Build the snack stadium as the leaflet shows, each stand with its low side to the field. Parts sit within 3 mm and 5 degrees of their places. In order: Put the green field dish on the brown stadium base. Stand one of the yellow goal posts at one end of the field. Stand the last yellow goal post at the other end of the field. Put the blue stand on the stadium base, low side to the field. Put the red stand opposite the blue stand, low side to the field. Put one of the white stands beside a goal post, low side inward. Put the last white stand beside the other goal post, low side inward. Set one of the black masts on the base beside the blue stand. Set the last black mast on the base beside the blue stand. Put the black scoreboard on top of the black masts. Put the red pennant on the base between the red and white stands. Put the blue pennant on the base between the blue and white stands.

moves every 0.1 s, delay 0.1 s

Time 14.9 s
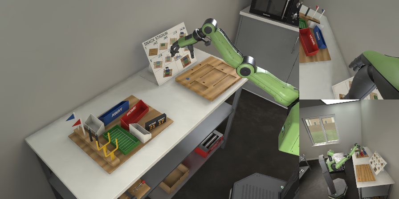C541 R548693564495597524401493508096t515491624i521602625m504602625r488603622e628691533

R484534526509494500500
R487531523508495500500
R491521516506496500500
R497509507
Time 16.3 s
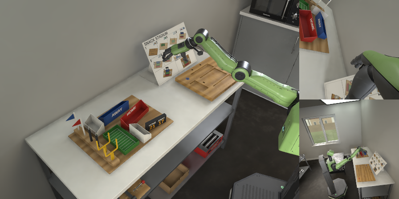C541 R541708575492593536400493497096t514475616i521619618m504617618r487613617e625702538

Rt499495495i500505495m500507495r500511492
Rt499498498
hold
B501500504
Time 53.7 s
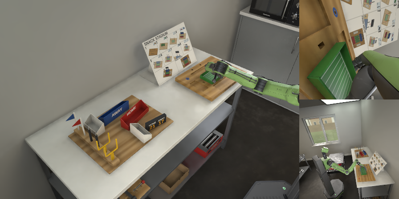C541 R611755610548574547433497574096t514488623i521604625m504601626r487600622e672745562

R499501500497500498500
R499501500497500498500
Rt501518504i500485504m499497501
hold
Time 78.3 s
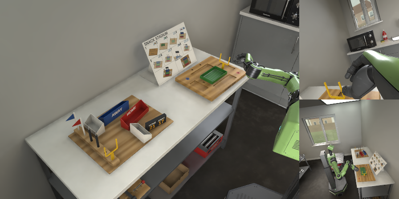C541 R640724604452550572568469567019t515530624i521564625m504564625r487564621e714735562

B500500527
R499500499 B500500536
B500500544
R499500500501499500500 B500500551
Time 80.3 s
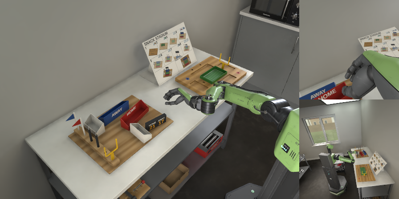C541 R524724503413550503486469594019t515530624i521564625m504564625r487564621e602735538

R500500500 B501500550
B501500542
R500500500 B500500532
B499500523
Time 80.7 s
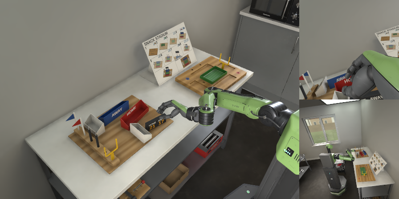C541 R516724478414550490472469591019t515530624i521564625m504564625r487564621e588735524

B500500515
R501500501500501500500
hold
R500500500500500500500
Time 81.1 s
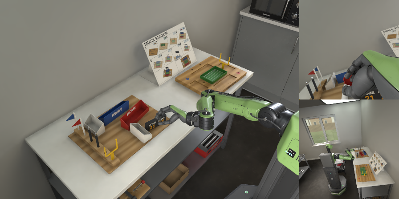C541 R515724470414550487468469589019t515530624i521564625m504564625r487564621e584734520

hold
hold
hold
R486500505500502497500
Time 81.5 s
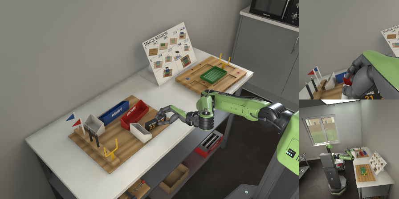C541 R515724470414550487468469589019t515530624i521564625m504564625r487564621e584734520

R472501511500504494500
R460504513499504490500
R454506511499503487500
R453509506498500485500
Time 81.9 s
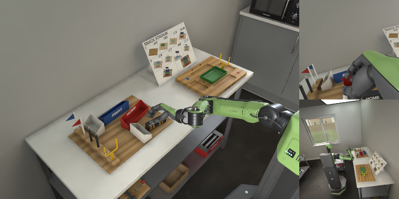C541 R502726475420559490469473591019t515530624i521564625m504564625r487564621e581740514

R455512500498497485500
R459513491499494485500
R464512484499491486500
R469511477499489488500
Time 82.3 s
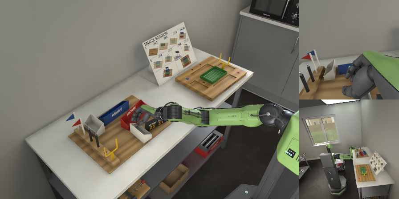C541 R484731473437576484458483589019t515530624i521564625m504564625r487564621e573746495

R472509472499488489500
R476506468500487490500
R480504465500486491500
R486502468500488493500
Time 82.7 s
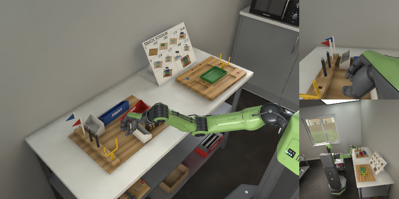C541 R474735460454585473440493580019t515530624i521564625m504564625r487564621e566743478

R490500473500490496500
R495499484500494498500
hold
hold
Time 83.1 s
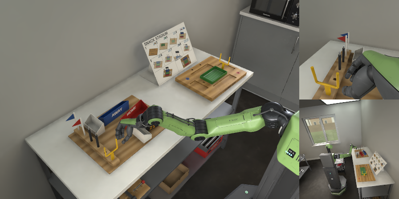C541 R470736450463587469431497572019t515530624i521564625m504564625r487564621e563739467

hold
R495504496499500501500
R491508492498499502500
R489510489497499502500
R490509490497499501500
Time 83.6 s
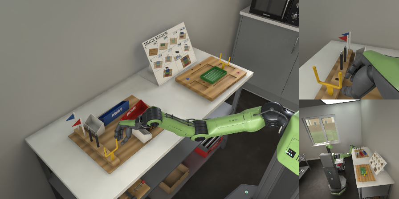C541 R468737449462586467430497572019t515530624i521564625m504564625r487564621e563739466

R490509490497499501500
R490509489498498501500
R490509489498498502500
R490509489497499502500
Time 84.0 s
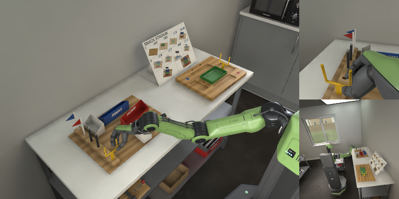C541 R464741444461584463429499571019t515530624i521564625m504564625r487564621e562739463

R490510490497499501500
R491509490498499501500
R495505494499499501500
R498501498
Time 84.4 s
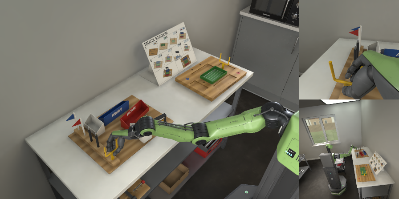C541 R460745440461582459428500569019t515530624i521564625m504564625r487564621e562738460

hold
hold
Rt500504500i500496500m500496500r500497501
Rt500505500i500495500m500495500r500496501
Ri500495500m500495500r500495500
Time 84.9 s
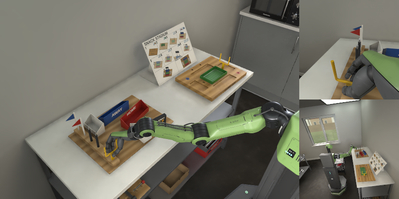C541 R459746439461582458427500569017t515531624i521563625m504563625r487564621e562738460

Rt500504500i500495500m500495500r500494500
Rt500504500i500495500m500495500r500494500
Rt500504500i500495500m500495500r500495500
Rt500501500i500498500m500499500r500494500
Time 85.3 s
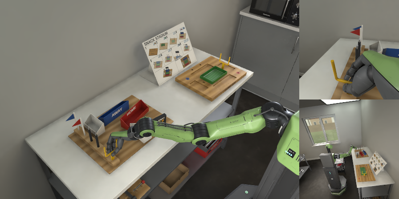C541 R459746439461582459427500569006t515536625i521557626m504557626r487557622e562738460

Rt500507498i499497499m500499499
Rt501512495i499494497m500498498
Rt501515494i499492496m500496497
R500499500
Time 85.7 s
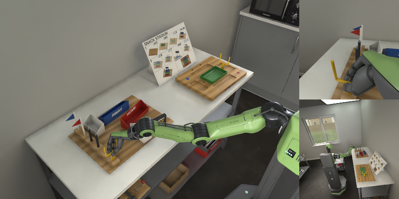C541 R459746439460582459427500569004t515537624i521556626m504556626r487551622e562738460

R500494500t501513496i500491497m500495498r500499500
R500489500
R501486500
R501486500500500500500
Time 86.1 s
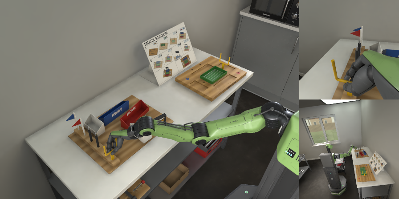C541 R459743439461582458427500569003t515538624i522555625m504556625r487550622e562737460

R501484501
R504484504
R515487510502503501500
R525490515503504502500
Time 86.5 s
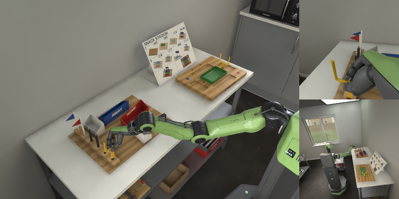C541 R460737440461582458427500569003t515538624i522555626m504556625r487550622e561734460

R530495515504504502500
R529497511504504502500
R519499505
R507500502
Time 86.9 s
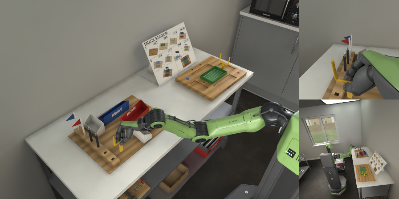C541 R471734446455582465432494573003t515538624i522555626m504556625r487550622e564743468

hold
hold
hold
hold
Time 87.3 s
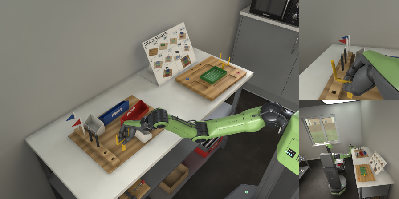C541 R473734447455583466432493573003t515538624i522555626m504556625r487550622e564744469

hold
R500500499
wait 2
R500499500
hold
R500498500
R500495500e500496501
R500490500e501491501
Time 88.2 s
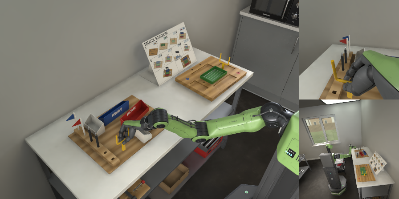C541 R473734447455583466432494573003t515538624i522555626m504556625r487550622e564743468

R501485500e501485501
R501480500e500481500
R500476500e499478499
R500475499e499477499
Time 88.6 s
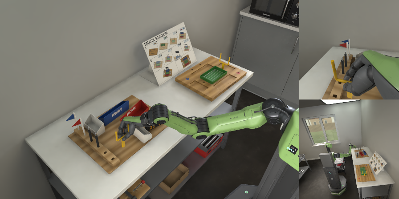C541 R473727447455583466432494573003t515538624i522555626m504556625r487550622e564737468

R500475499e500477500
R500476499e500477500
R500477500e500478500
R500478500e500479500
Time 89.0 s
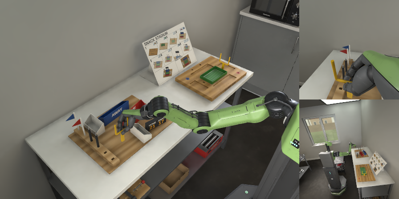C541 R473716447455583466432494573003t515538624i522555626m504556625r487550622e564727468

R500478500e500479500
R500477500e500478500
R500477500e500478500
R500478499e501479500
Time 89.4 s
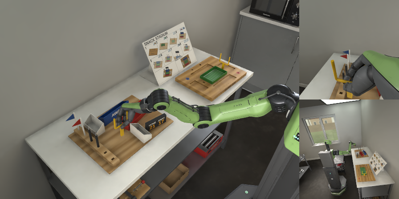C541 R473707447455583466432494573003t515538624i522555626m504556625r487550622e564718468

R500477499e500478500
R501478499e500478500
R501476500e500478500
R500478500e500479500
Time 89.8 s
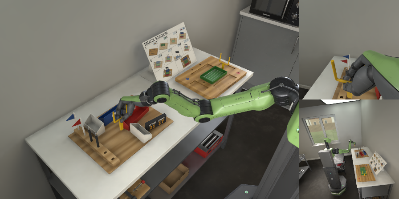C541 R473697446455583466432494573003t515538624i522555626m504556625r487550622e564708468

R500478500e500479500
R500479500e500479500
R500479499e500479500
R500478499e500479500
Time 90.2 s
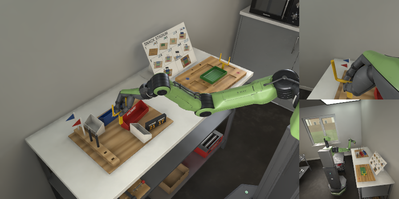C541 R473688447455583466432494573003t515538624i522555626m504556625r487550622e564699468

R500480500t502513495i498490496m501494498e501480501
R500484500e502482502
R500489500e502488501
Re501495501
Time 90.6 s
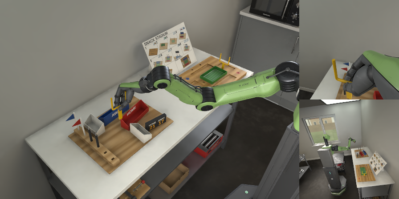C541 R473680447455583466432494573003t516538624i520555625m505555625r487550622e564690468

R500498500
hold
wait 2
B500500499
B500500492
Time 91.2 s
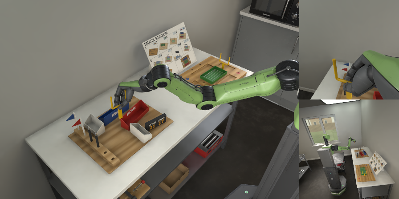C541 R473679447455583466432494573003t516537624i520555625m505555625r487550622e564688468

B500500481
B500500467
R501499502 B500500456
B500500445
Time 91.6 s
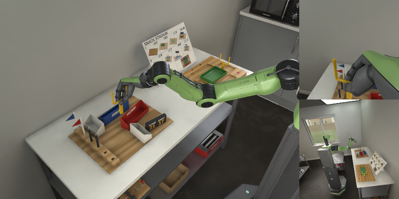C541 R473679457454583468436493576003t516537624i520555625m505555625r487550622e566688474

B500500437
R500500501 B500500430
B500500425
B500500422
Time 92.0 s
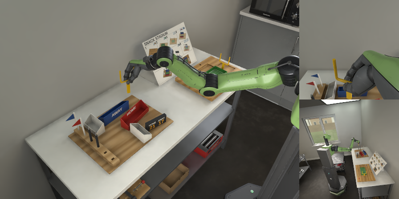C541 R480679494449583477451493587003t516537624i520555625m505555625r487550622e574688495

R501499500 B500500421
R501499500500500501500 B500500422
B500500425
R501500499500500500500 B500500429
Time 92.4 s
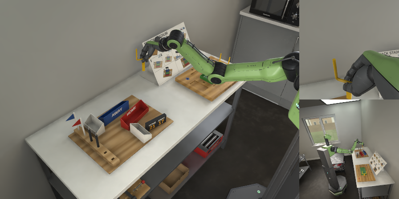C541 R498679540445583490472493596003t516537624i520555625m505555625r487550622e590689518

R500499499 B500500436
B500500445
B500500455
R500500498 B500500466
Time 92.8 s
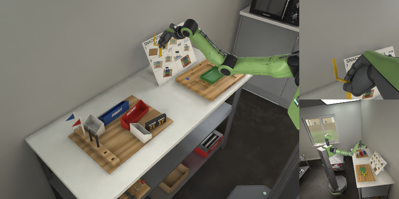C541 R521679573444583500491493599003t516537624i520555625m505555625r487550622e607688534

Rt500513496i500491497m500496498 B500500479
R499500498 B500500491
hold
hold
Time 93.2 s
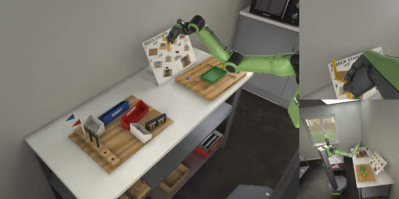C541 R531679584444582504498493600003t515537624i520555626m504555625r487550622e614689539

hold
hold
R507513502498504500500
R514526503497508499500
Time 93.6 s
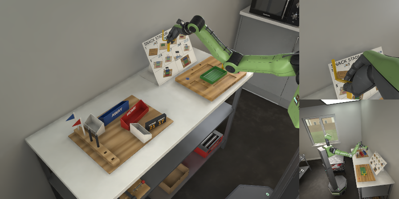C541 R530679584444582504498493600003t515537624i521555626m504556625r487550622e613689539

R521536505496511499500
R525540507496513499500
R529541507496514498500
R531539505497514498500
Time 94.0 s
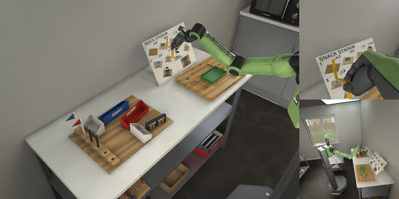C541 R538693586445583508513499599003t515537624i521555626m504556625r487550622e621696541

R533538504498514499500
R534537504498514499500
R535535504499514499500
R537533504500514499500
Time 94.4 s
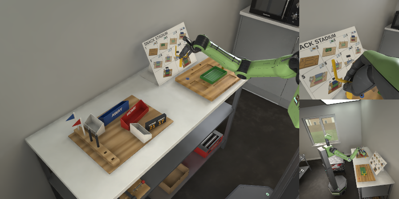C541 R552710588449585516533502594003t515537624i521555626m504556625r487550622e633703544

R539532503501514499500
R540530502501514499500
R542528501502514499500
R543526500503514500500
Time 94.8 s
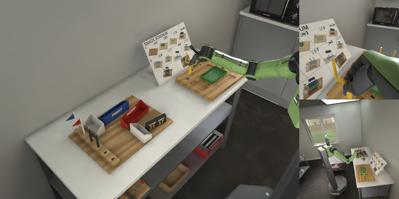C541 R568724590454585527552500586003t515537624i521555626m504556625r487550622e647707547

R542522500504513500500
R539520499504512500500
R529520500503508500500
R517520500501504500500
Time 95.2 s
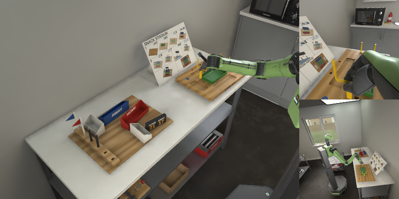C541 R586734591461583540567496574003t515537624i521555626m504556625r487550622e661707549

R508513500500502500500
hold
hold
hold
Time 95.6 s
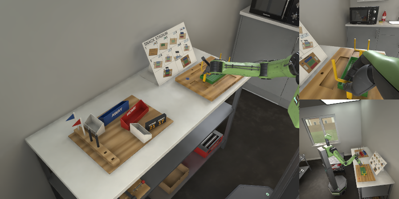C541 R591739591462582542570496571003t515537624i521555626m504556625r487550622e665708549

R499502500499500500500
R499504501
R499505501
R500504500
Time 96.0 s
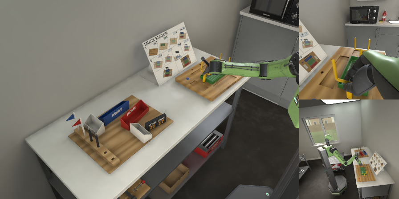C541 R591740591462582542570496571003t515537624i521555626m504556625r487550622e664708549

R501504500
R500504500
R500504500499500500500
R500503500
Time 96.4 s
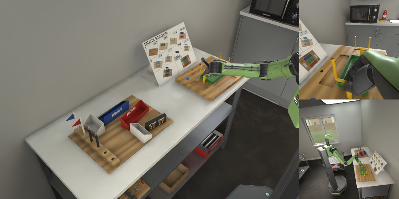C541 R591742592462583541570497571003t515537624i521555626m504556625r487550622e665709549

hold
hold
hold
hold
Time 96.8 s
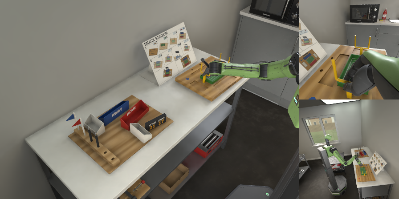C541 R591743592462583541570497571003t515537624i521555626m504556625r487550622e665709548

hold
R500500500
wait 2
R500501500
R500503500
R500505500
R501506500500500501500
R501506500
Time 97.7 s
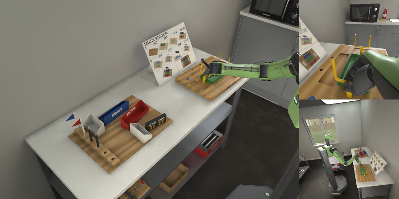C541 R591744592462583541570498571003t515537624i521555626m504556625r487550622e665710548

R500505500499500500500
R500505500
hold
hold
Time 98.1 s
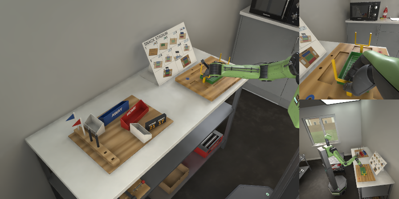C541 R591746592461583540570499571003t515537624i521555626m504556625r487550622e665710547

Rt501511497i500492497m500496498
Rt500505499i500497499m500498499
Rt500499500i500501500m500501500
Rt500498500i500502500m500502500r500502500
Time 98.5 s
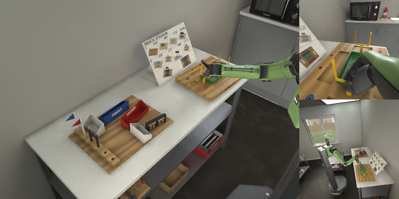C541 R591746592461583540570499571003t515537625i521555626m504556625r487550622e665710547

Rt500497500i500503500m500503500r500504500
Rt500496500i500504500m500504500r500505500
Rt500495500i500507500m500506500r501508499
Rr500508499
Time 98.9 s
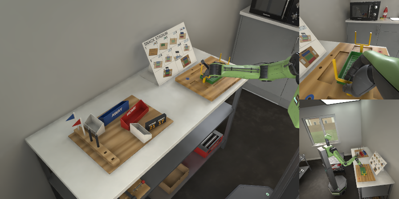C541 R591747592461583540570499571010t515534625i521559626m504559625r487553622e665710547

Ri500503500r500509500
hold
hold
R503497497501500501500
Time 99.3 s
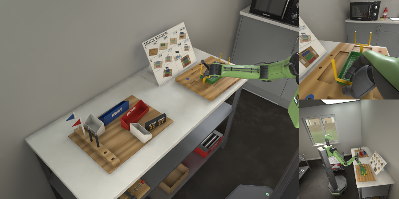C541 R591747592461583540570499571019t515530625i521564626m504564625r488563621e665710547

R507493492502500501500
R512489488503501501500
R515487485504501501500
R515486484504501501500
